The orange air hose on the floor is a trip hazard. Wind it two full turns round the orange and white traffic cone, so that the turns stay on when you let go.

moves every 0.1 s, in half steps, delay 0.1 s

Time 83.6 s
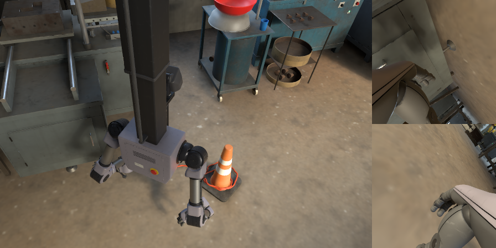C546 R521969471499599513408504460066t519506624i524587625m505587625r486587621l466573609e528861428 L364933542416515448549481415096t515512623i526395624m505394625r484394622l460398603e389861494

R490500490488512504500l499503501
R498500496l499503501
R500500500500500500500l499504500
Rl499504500
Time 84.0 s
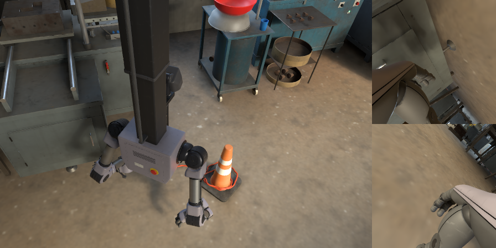C546 R519969468497600506405499468066t519506624i524587625m505587625r486587621l466577610e528861429 L364933542416515448549481415096t515512623i526395624m505394625r484394622l460398603e389861494

R500500500l499504500
Rl499503500 B503500505
Rl499503500 B508500513
Rl499504500 B514501523
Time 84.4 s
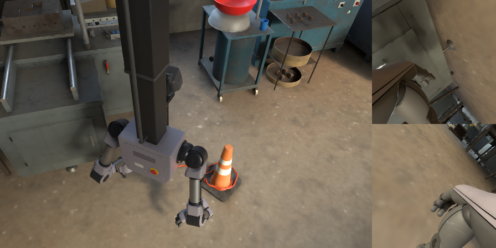C546 R519969469497600506406499467066t519506624i524587625m505587625r486587621l465582610e530861431 L363933541416515447550481415096t515512623i526395624m505394625r484394622l460398603e390861494

B520502532
Rl499502499 B525502540
B530503548
B534503556
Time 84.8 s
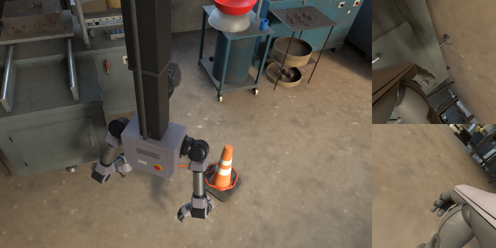C546 R524969483497600506410500457066t519506624i524587625m505587625r486587621l464586610e539861448 L361933539422515439558481421096t515512623i526395624m505394625r484394622l460398603e392861495

Rl500501500 B538504562
B542505568
B545505573
B547505576
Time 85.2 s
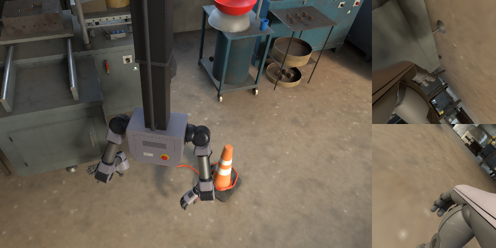C546 R528969510496600505420500440066t519506624i524587625m505587625r486587621l464587609e550861480 L358933532436515425573481434096t515512623i526395624m505394625r484394622l460398603e397861496

B548506578
B549506581
B549506581
B549506580
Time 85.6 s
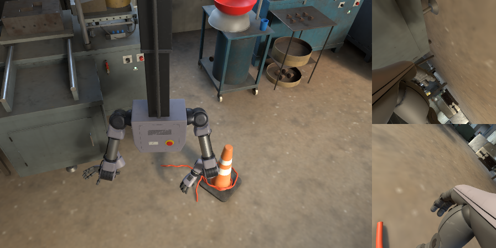C546 R525969544495600504437500423066t519506624i524587625m505587625r486587621l464587609e554861520 L355933525456515412586481453096t515512623i526395624m505394625r484394622l460398603e402861498

B549506579
B547506576
B543505571
B541504567
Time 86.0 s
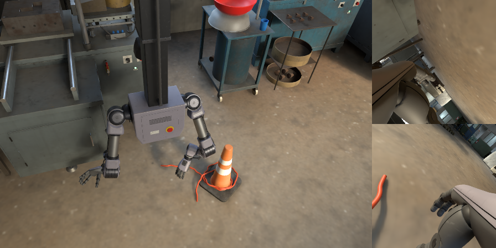C546 R515969576494600503456500410066t519506624i524587625m505587625r486587621l464587609e549861558 L354933518477515404595481475096t515512623i526395624m505394625r484394622l460398603e406861502

B537504561
B534504555
B528503546
B524502539
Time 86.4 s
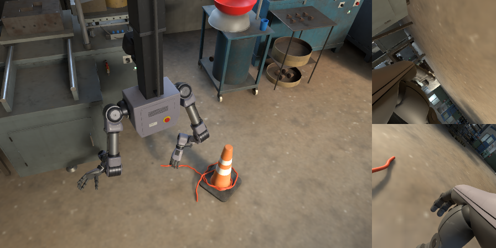C546 R502969597493600501473500404066t519506624i524587625m505587625r486587621l464587609e539861584 L354933511495515401598481492096t515512623i526395624m505394625r484394622l460398603e408861505

B518501530
B513500522
B507500511
hold
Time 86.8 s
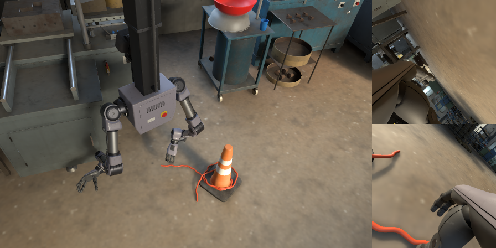C546 R495969606493600501481500402066t519506624i524587625m505587625r486587621l464587609e535861594 L355933508503515401598481500096t515512623i526395624m505394625r484394622l460398603e409861506

hold
hold
hold
hold
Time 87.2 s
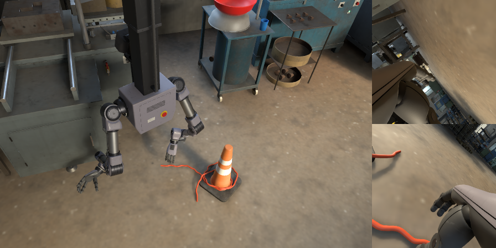C546 R496969605493600501481499402066t519506624i524587625m505587625r486587621l464587609e535861594 L355933507503515401598481500096t515512623i526395624m505394625r484394622l460398603e409861506

hold
hold
hold
hold
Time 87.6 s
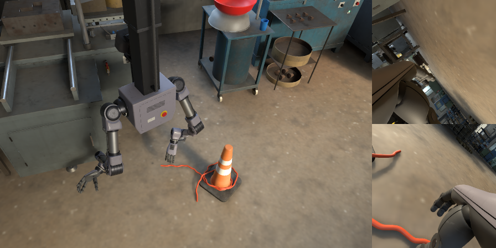C546 R495969606493600501481500402066t519506624i524587625m505587625r486587621l464587609e535861594 L355933508503515401598481500096t515512623i526395624m505394625r484394622l460398603e409861506

R514504500t496504500i500497500m500497500r500497500l501497500
R532512502500498500500t496508500i499493500m500493500r501493500l501494500
R551520503500494500500t497510500i499491500m500490500r501490500l502492500
R565530503500494500500t499511500i499490500m500490500r501490500l502491500
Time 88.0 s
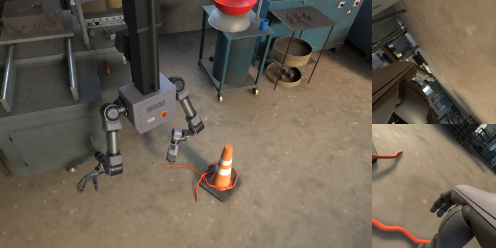C546 R500970606493600501482499402055t516511624i524581625m505582625r486582621l465582610e537861596 L355933508503515401598481500096t515512623i526395624m505394625r484394622l460398603e409861506

R569540501500494500500t500503500i500498500m500499500r500495500l501495500
R568546503502494501500t501513498i499493499m500497499r500496500l501496500
R557548502502496501500t499500500i500497500m500497500r500498500l500499500
R548548501501496498500t499501500m500496500l500498500
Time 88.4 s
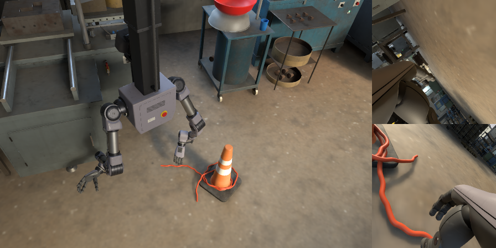C546 R515980607492600501487500401036t516523624i523573625m505576625r487574621l466574610e536862603 L355933508503515401598481500096t515512623i526395624m505394625r484394622l460398603e409861506

R530546501t500507499i500496499
R516542501500498500500t500500501i500499500l500500499
R504534501i500501500l500499500
R501526498t500496501
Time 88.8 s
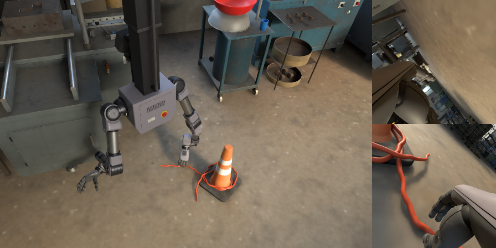C546 R521989607492600500489500401033t515524624i523571625m505573625r487573621l466573609e527866612 L355933508503515401598481500096t515512623i526395624m505394625r484394622l460398603e409861506

R499522497
R500514500
R500506500
Rl500501500
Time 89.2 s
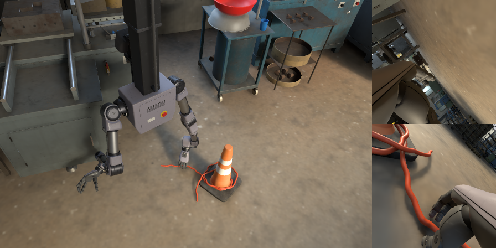C546 R521993607493600501489500401036t515522625i523572625m505573625r487573621l467573610e522868617 L355933508503515401598481500096t515512623i526395624m505394625r484394622l460398603e409861506

Rt500499500
hold
Rt500502500m500498500r500499500l500499500
Rt500505500i500497501m500495500r500495500l501496500
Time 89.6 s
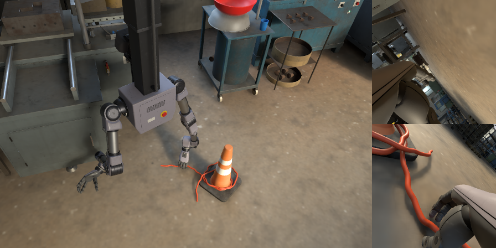C546 R521993607493600501488500401036t515521624i523572625m505572625r487573621l466573610e522868617 L355933508503515401598481500096t515512623i526395624m505394625r484394622l460398603e409861506

Rm500495500
Rt500506500i500496500m500495500r500495500l501495500
R501504503t500505500i499494500m500495500r500495500l501495500
Rt500506500m500495500r500496500l501495500
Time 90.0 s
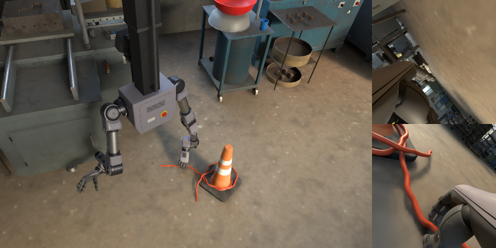C546 R521993606493600500488499401028t514525625i523570626m505566625r488566621l468567610e522868617 L355933508503515401598481500096t515512623i526395624m505394625r484394622l460398603e409861506

Rt501506500i499494500m500495500r500495500l501494500
Rt501508499i499492499m500495500r500495500l501494500
Rt501509499i499491499m500495500r500495500l501494500
Ri499490499m500495500r500495500l501494500
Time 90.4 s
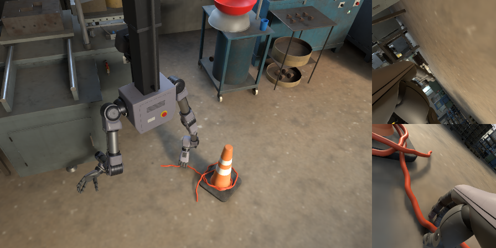C546 R521993606493600500488499401020t514529625i522569626m505559626r488560621l469560610e522868617 L355933507503515401598481500096t515512623i526395624m505394625r484394622l460398603e409861506

Rt501508499m500494500r500495500l501494500
Rt500506500i499491499m500495500r500495500l501494500
Rt500507500i499491499m500494500r500495500l501494500
Rt500508499i499490499m500498499r500495500l501494499
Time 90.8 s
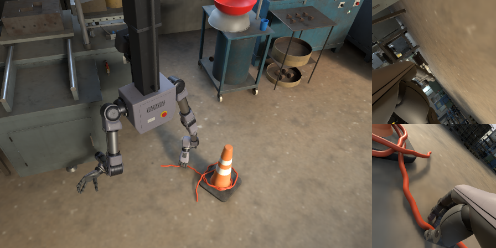C546 R521993605493600499488498401013t515533626i522565627m505556627r489554622l471552610e522868617 L355933507503515401598481500096t515512623i526395624m505394625r484394622l460398603e409861506

Rt500504499i499489499r500495500
Ri499487498r500495500
Ri499486498
Ri499485497
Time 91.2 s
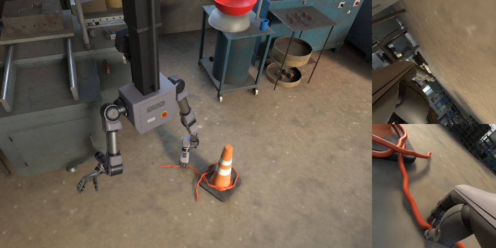C546 R521993605493600498489498401011t515532626i522561628m505556626r489550622l472548609e522868617 L355933507503515401598481500096t515512623i526395624m505394625r484394622l460398603e409861506

Rt500509498i499488497m500498499
Rt501517495i499486495m500495498r500497499
Rt502524492i499485494m500493497r500496498
Rt502527490i499483493m500493497
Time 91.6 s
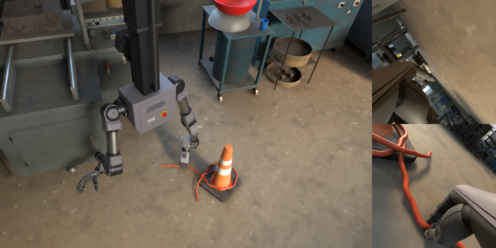C546 R521993605492600499489499401008t515533626i521556627m505555626r489549622l472548609e523868616 L355933507503515401598481500096t515512623i526395624m505394625r484394622l460398603e409861506

hold
hold
R498502532504504498500
R495498550505506496500r500496498
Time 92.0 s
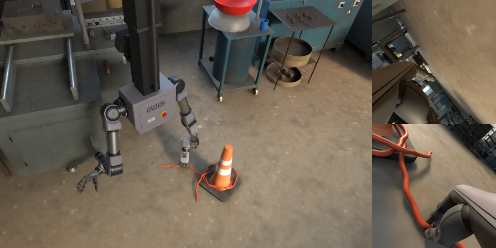C546 R521993606493600500488499401007t515534625i521558628m505555626r489550622l472548609e523868616 L355933507503515401598481500096t515512623i526395624m505394625r484394622l460398603e409861506

R492492562504510498500
R489484563503512499500
R483480564502514501500m500493497
R479480566502516501500
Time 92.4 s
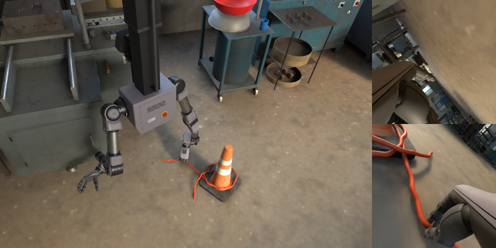C546 R521990616495600501480500402007t515535625i521559628m505555626r489547621l472548609e526867618 L356933507503515401598481500096t515512623i526395624m505394625r484394622l460398603e409861506

R477480574503516502500
R477480576503516502500
R479480577502516501500
R479480573502516501500
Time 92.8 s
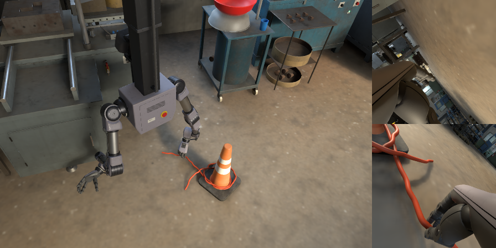C546 R518986629495600503468501405007t515535625i521559628m505555626r489546620l472548609e528866623 L355933507503515401598481500096t515512623i526395624m505394625r484394622l460398603e409861506

R481482564502514501500
R483484556502512501500
R485486550501512503500
R486488546503510502500
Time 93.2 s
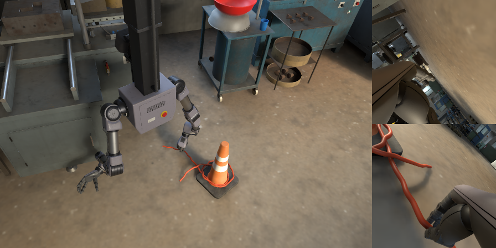C546 R516982640495600503459501409007t515535625i521558628m505555626r489546620l472548609e528865628 L355933507503515401598481500096t515512623i526395624m505394625r484394622l460398603e409861506

R489494531
R490496518502502501500
hold
hold
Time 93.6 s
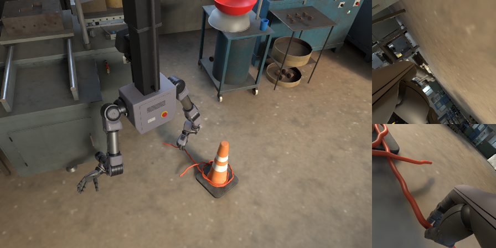C546 R516982642495600503457501410007t515535625i521558628m505555626r489546620l472548609e529865628 L355933507503515401598481500096t515512623i526395624m505394625r484394622l460398603e409861506

hold
hold
hold
hold
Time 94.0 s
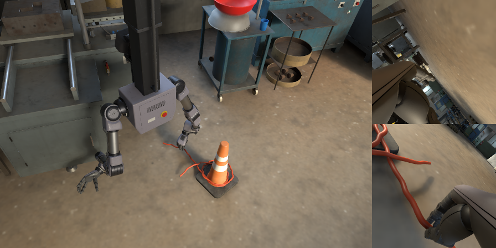C546 R516982642495600504457501410007t515535625i521558628m505555626r489546620l472548609e529865628 L355933507503515401598481500096t515512623i526395624m505394625r484394622l460398603e409861506

hold
R497508508507506497500
R503518499513516495500
R507524493517522492500
R511526488518524491500
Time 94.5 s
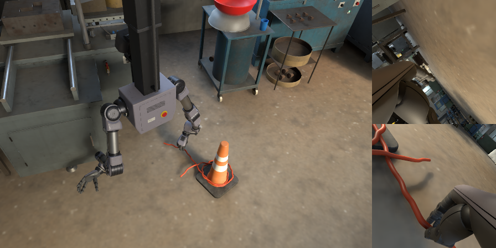C546 R517984642499600510450508414007t515535625i521558628m505555626r489546620l472548609e529865625 L355933507503515401598481500096t515512623i526395624m505394625r484394622l460398603e409861506

R516526484518522491500
R516524484516520491500
R515518486512516493500
R510512490508510496500
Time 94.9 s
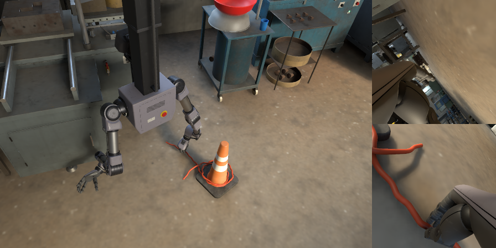C546 R520990640508597521438521425007t515535625i521558628m505555626r489547620l472548609e529866619 L355933508503515401598481500096t515512623i526395624m505394625r484394622l460398603e409861506

hold
R502502497501502498500
R501500498
hold
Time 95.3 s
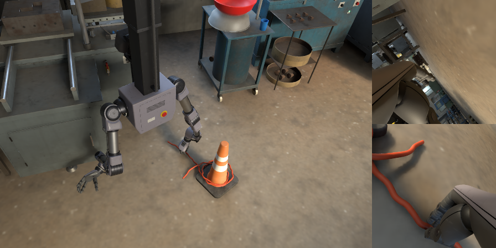C546 R521991639510597523436525427007t515535625i521558628m505555626r489547620l472548609e529866618 L355933508503515401598481500096t515512623i526395624m505394625r484394622l460398603e409861506

hold
hold
R499500497
hold
R499500497
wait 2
B500499500
B496494500
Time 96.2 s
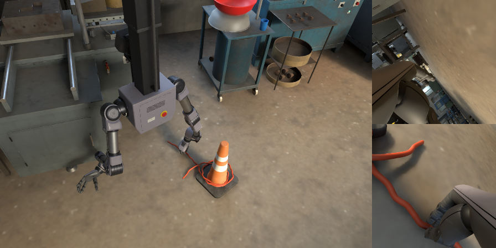C546 R521991639510597523436524427007t515535625i521558628m505555626r489547620l472548609e529866618 L355933508503515401598481500096t515512623i526395624m505394625r484394622l460398603e409861506

B490484500
B484472500
B479461500
B474453500
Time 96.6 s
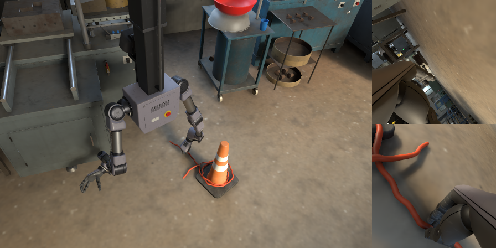C546 R532991640510597523436524427007t515535625i521558628m505555626r489547620l472548609e542866619 L366932509503515401598481501096t515512623i526395624m505394625r484394622l460398603e422861507

B471449500
B470447500
B470446500
B472451500
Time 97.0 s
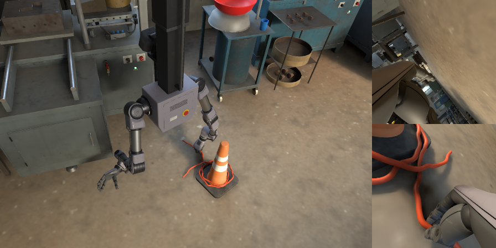C546 R561991643510597523436524427007t515535625i521558628m505555626r489546620l472548609e569866622 L394933512503515401598481500096t515512623i526395624m505394625r484394622l460398603e448861511

B476458500
B481466500
B486475500
Rm500493497 B493487500
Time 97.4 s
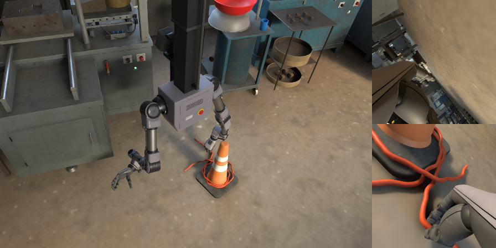C546 R580991645511597523436524428007t515534625i521559628m505554626r489546620l472548609e587866624 L414933514503515401598481500096t515512623i526395624m505394625r484394622l460398603e466861513

hold
hold
hold
R503500502
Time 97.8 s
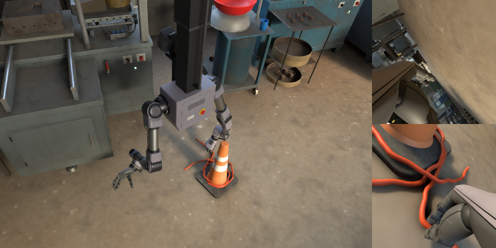C546 R578991645510597523435524428007t515534625i521559628m505554626r489546620l472548609e587866625 L412932514503515401598481500096t515512623i526395624m505394625r484394622l460398603e467861513

hold
hold
hold
hold
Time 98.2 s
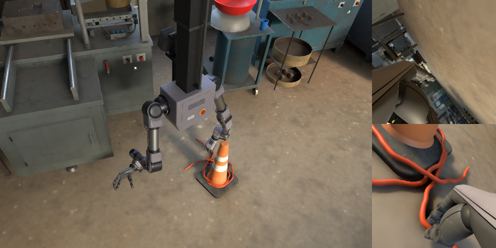C546 R580991645510597523436524428007t515534625i521559628m505554626r489546620l472548609e588866625 L414933514503515401598481500096t515512623i526395624m505394625r484394622l460398603e467861513

hold
hold
hold
hold
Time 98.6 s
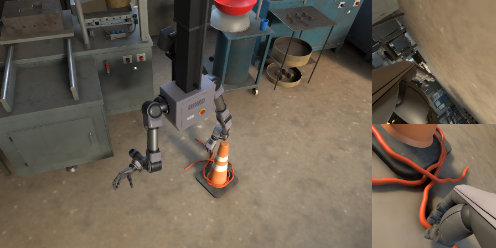C546 R579991645510597523436524428007t515534625i521559628m505554626r489546620l472548609e588866625 L413933514503515401598481500096t515512623i526395624m505394625r484394622l460398603e467861513

Rt502522492i499483494m500495498r500503501l500502501
Rt501508496i500495497m500504499r499508501l498509502
Rt500493499i501509498m500511499r498518502l496518501
Rt500487499i501512498m500516500r498520501l496520500
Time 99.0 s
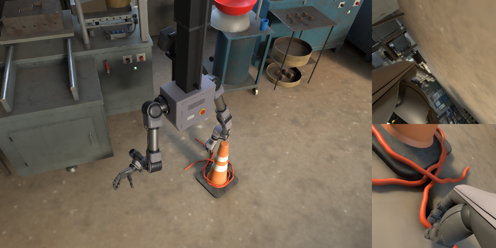C546 R579991645510597523436524428011t516534624i522562627m505559625r488555621l470558611e588866625 L413933515503515401598481500096t515512623i526395624m505394625r484394622l460398603e467861513

Rt499485500i501513498m500514500r499513500l498512499
Rt500491500i501510498m500508500r499509500l499506499
Rt500498500i500504499l499504499
Ri500500501
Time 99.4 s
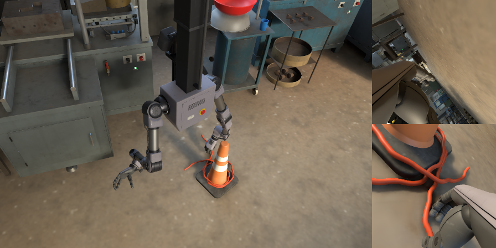C546 R580991645510597523436524427038t515520624i523575624m505573625r487571622l467571609e588866625 L413933514503515401598481500096t515512623i526395624m505394625r484394622l460398603e467861513

R500498500i500498501
R500492500r500501500
R503482499
R505472496
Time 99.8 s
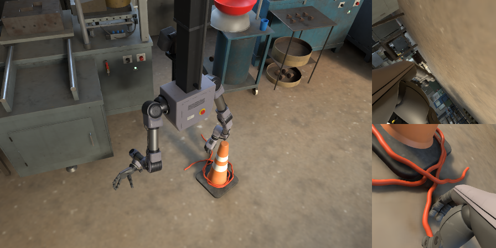C546 R580989645510597523436525427037t515521624i523573625m505573625r487572622l466573609e590865623 L413933514503515401598481500096t515512623i526395624m505394625r484394622l460398603e467861513

R516462487498496499500
R530454477498492499500
R544454464496486499500
R560458451496482499500
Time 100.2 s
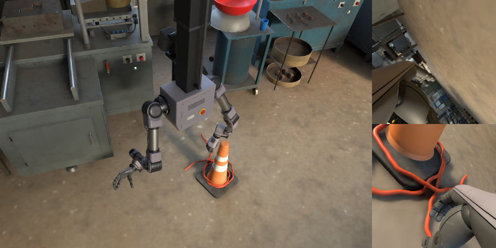C546 R586979640510597522441524423037t515521624i523573625m505573625r487573622l466573609e603858615 L413933514503515401598481500096t515512623i526395624m505394625r484394622l460398603e467861513

R569468445497480498500
R574478441495478497500
R567488444495480497500
R556498453495484497500
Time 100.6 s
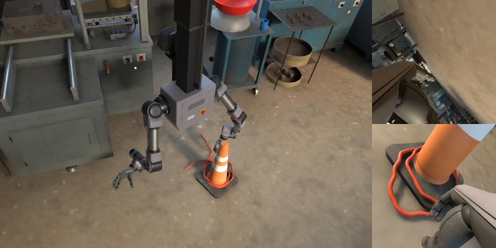C546 R601974628509597521454522414037t515521624i523573625m505573625r487573622l466573609e611851610 L414933514503515401598481500096t515512623i526395624m505394625r484394622l460398603e467861513

R545502463497486498500
R530504477498490499500
R517504485498494499500
R507502493
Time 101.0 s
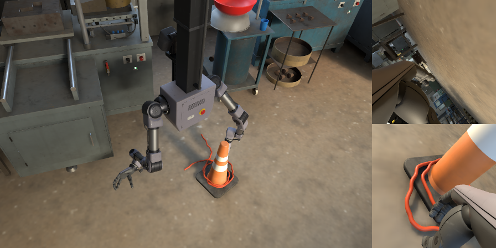C546 R608975622508598519461521410037t515521624i523573625m505573625r487573622l466573609e612850608 L413933514503515401598481500096t515512623i526395624m505394625r484394622l460398603e467861513

hold
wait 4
R501500503
hold
R499500502
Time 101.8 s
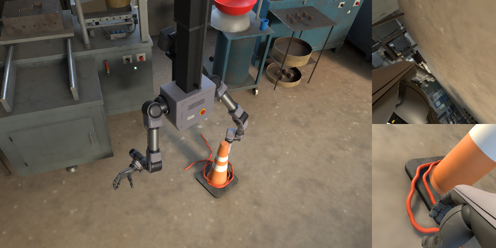C546 R608975622508598519461521410037t515521624i523573625m505573625r487573622l466573609e612850608 L413933514503515401598481500096t515512623i526395624m505394625r484394622l460398603e467861513

hold
hold
B500499500
B497492500
B493479500
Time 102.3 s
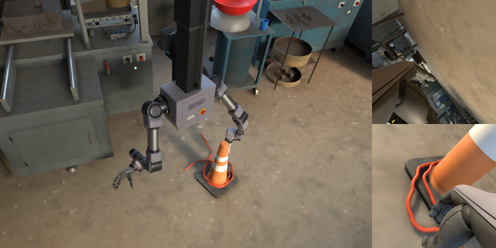C546 R608975622508598519461521410037t515521624i523573625m505573625r487573622l466573609e613850609 L413932514503515401598481500096t515512623i526395624m505394625r484394622l460398603e468861513

B489464500
B485453500
B484448500
B483447500
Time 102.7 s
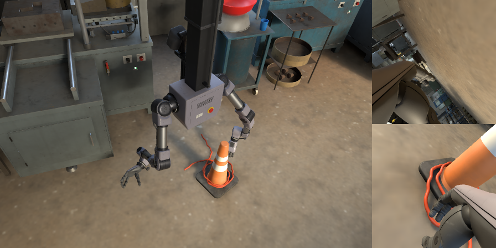C546 R628975629509598519461521410037t515521624i523573625m505573625r487573622l466573609e632850615 L434933521503515401598481501096t515512623i526395624m505394625r484394622l460398603e487861519

B485452500
B488462500
B492474500
B496489500
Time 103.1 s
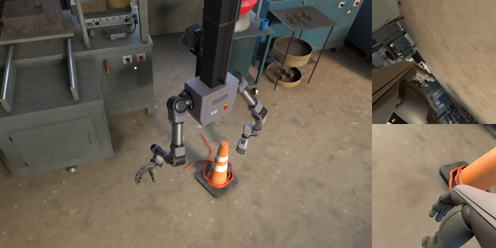C546 R647975635509598519461521410037t515521624i523573625m505573625r487573622l466573609e649850621 L452933527503515401598481500096t515512623i526395624m505394625r484394622l460398603e504861525

hold
hold
hold
hold
